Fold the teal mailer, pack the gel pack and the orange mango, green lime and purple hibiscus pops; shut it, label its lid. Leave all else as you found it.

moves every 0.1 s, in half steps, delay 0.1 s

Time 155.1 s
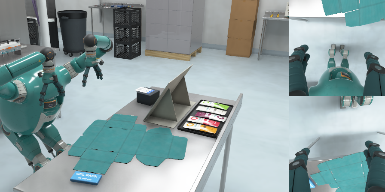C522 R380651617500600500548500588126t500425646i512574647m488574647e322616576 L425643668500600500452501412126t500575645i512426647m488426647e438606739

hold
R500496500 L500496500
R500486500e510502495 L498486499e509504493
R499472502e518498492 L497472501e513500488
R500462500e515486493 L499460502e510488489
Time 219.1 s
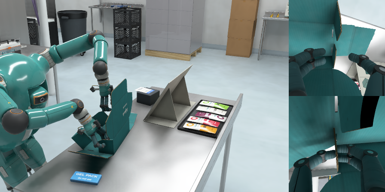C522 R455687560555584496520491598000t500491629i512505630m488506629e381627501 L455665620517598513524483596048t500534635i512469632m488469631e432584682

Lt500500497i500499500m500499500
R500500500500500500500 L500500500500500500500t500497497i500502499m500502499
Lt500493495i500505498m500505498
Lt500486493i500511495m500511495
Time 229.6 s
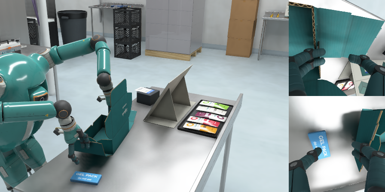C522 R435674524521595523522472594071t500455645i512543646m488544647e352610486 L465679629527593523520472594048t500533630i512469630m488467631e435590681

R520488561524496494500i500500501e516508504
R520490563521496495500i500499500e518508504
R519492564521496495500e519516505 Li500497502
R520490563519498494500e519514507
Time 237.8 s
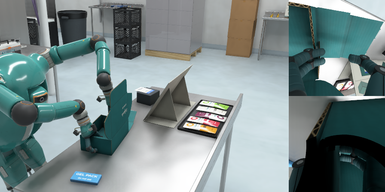C522 R445696561539591484529505596007t500488628i512513630m488512631e388621508 L465679629528593523519471594048t500533630i512468631m488468631e435590681

Rt500509495i500493496m500490494
Rt500512493i500490495m500488493
R499530497i500492496m500489494 Lm500496501
hold
Rt500509495i500493497m500490495 Li500498500
Ri500494497m500491495
Rt500508496i500494498 Lm500497502
Rt500507496i500495498m500492496
Rm500493496 Li500498501
Rt500503498i500498499m500496498 Lm500497502
Rt500501500i500499500m500499500 Li500498502
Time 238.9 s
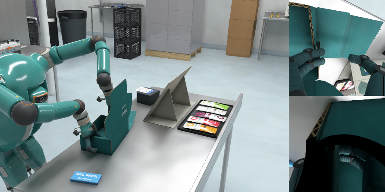C522 R445696561539591484529504596006t500489628i512512630m488512631e388621508 L465679629528593523519471594048t500533630i512468630m488468630e435590681

Rt500501500i500500499m500499500
Rt500501500i500499500m500499500 Lm500497502
Ri500499500
Ri500499500
Rm500499499
hold
Ri500499499
Rt500500499i500500499m500500499
hold
Rt500500499
Li500497502
Ri500500499
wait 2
R499524497i500500501 L499486504t500503506i500487514m500487514
R499518497 L501462509502502501500t500509514i500482519m500482519
R499516497 L508456524495504502500t500511515i500484516m500485516
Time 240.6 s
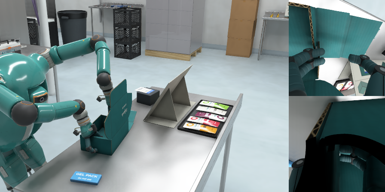C522 R445696561538591484529505596008t500488628i512513629m488513631e388621508 L465678630527593523520471594052t500534631i512464635m488464635e434590681

L516468549489504507500t500508509i500496506m500498505
L526488575479504510500i500505499m500505499e479496603
L531506596472506513500t500501500i500507497m500506497e469510625
L533514608469508514500m500503498e461526631
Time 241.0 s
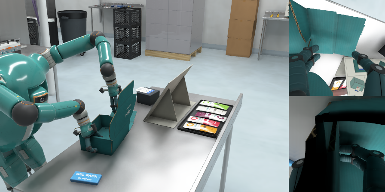C522 R445696561539590483529505596008t500488628i512513630m488513631e389622508 L468671639524596514523480595075t500545646i512452649m488453649e431586696

L537514609469508514500e455532618
L536522607471506515500e457534595
Rm500499500 L534524604472506513500e460532575
L530538592482506508500
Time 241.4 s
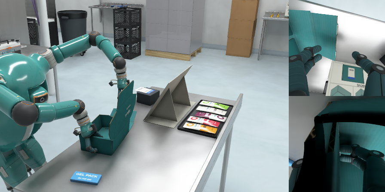C522 R445696561539590483529505595008t500488628i512513630m488513631e389622508 L475673662513599491529505596072t500545646i512456647m488456647e422592722

Rt500501500 L525552573490504503500
L514568537
L504572508497500501500
L497554484490502505500
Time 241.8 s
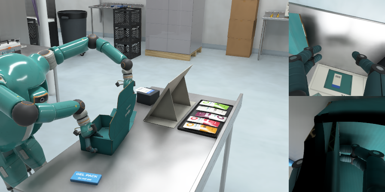C522 R445696561539590483529505595008t500488628i512513630m488513631e389622508 L480684677509598481531516594072t500545646i512456647m488456647e418599730

L493528472480502508500
L491504465471504509500
L491492461467506509500
Ri500499499 L491482461467504509500e498514506
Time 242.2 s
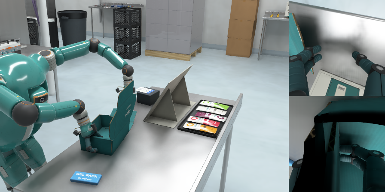C522 R445696561539590483529505595008t500488628i512513630m488513631e389622508 L478691673505595470531527591072t500545646i512456647m488456647e420605730

L490476458471504511500e499508502
L489466455483504506500i500498500e501496498
L487458453493502502500
L484456450i500498500m500498500
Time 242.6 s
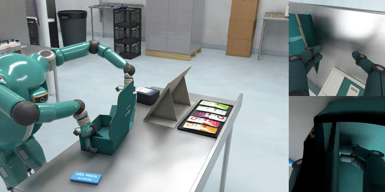C522 R445696561539590483529505595007t500488628i512513629m488513631e389622508 L476684663497586449532549581071t500545646i512457647m488457647e419606730

L483462447i500498500
L484468443499500502500m500499500
L485470441
L483472441497500501500i500501500e512482479
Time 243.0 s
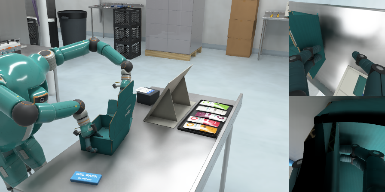C522 R445696561539590483529505595007t500488628i512513629m488513631e389622508 L472675652496585448532551580072t500545646i512455647m488456647e420603728

L482476438
L482480438
Ri500500501 L482484438497502501500
L483488436i500499500
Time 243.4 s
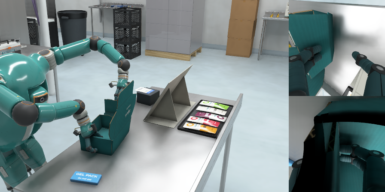C522 R445696561539590483529505595007t500488628i512513629m488513631e389621508 L468670639496585447531552580071t500545646i512457647m488456647e423600724

L483494434e519488464
Ri500500499 L483506436
L482518438i500498500
L486534446
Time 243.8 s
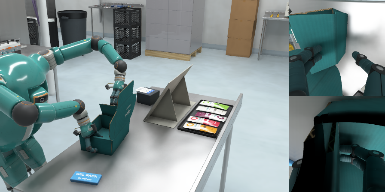C522 R445696561539590483529505595008t500488628i512513630m488513631e389622508 L464668625495584446532553579071t500545646i512457647m488456647e427598716

L489544455i500497500
L492534474
Li500497500
hold
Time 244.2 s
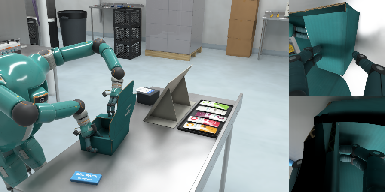C522 R445696561539590483529505595008t500488628i512513629m488513631e389622508 L462675616495584446532553579072t500545646i512456646m488456647e431601710

hold
Rm500498499
L500506500503498497500t500496495i500506494m500505494
L494518498514498490500t500495493m500505493
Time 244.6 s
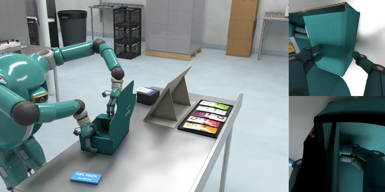C522 R445696561539590483529506595008t500488628i512513629m488513631e389622508 L461675616495584445532553579073t500545646i512455646m488456647e431601710

Rt500500501m500499500 L488530498526496486500i500508493m500505493e508460456
Rt500500501 L493536495533496486500t500496493i500508493m500504493e511456436
Rt500501500 L501538496532494488500t500497495i500504498m500504493
Rt500500499 L503540497531494490500t500497496i500501502m500504493
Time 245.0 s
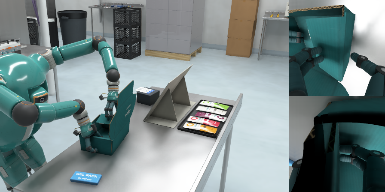C522 R445696561539590483529505595008t500488629i512513629m488513631e389622508 L460681616504591459534537587060t500539638i512460638m488463638e432595702

L504540499531494490500m500504495
L506530500526496492500t500498497m500505497
L506524502519496494500t500498497m500500501
L505520504515496495500t500497496m500499501
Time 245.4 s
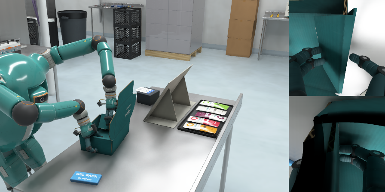C522 R445696561539590483529505595008t500487628i512513629m488512631e389621508 L461688616511597480532516593054t500536633i512460640m488468631e435592688

Rt500501499 L505516504515498495500t500497497
Rm500499499 L504514506517498495500
L504514506514498497500t500498500
Rt500501500 L502510505508498496500
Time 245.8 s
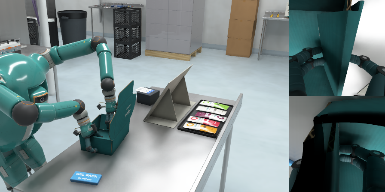C522 R445696561539590483529505595008t500488628i512513629m488512631e389621508 L462691617516598491530504595051t500532629i512461640m488467632e435592681

L502506505501500496500e498492493
L501504503499500496500
L501504503498500495500t500498502i500506499m500505499
L501504503498500495500t500490499i500514497m500511497
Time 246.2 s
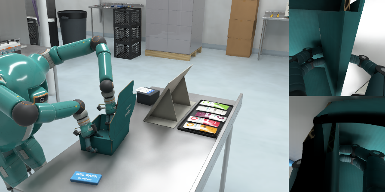C522 R445696561539590483529505595008t500488628i512513629m488512630e389622508 L462693618519598494529500596050t500531630i512461640m488467632e435591679

Rm500499500 L501506503499500496500t500483495i500521495m500517494
L502504501499500496500t500484493i500519495m500515494
L502502501499500496500t500484490i500516489m500518493
L503500503499500496500t500485493i500517485m500518495
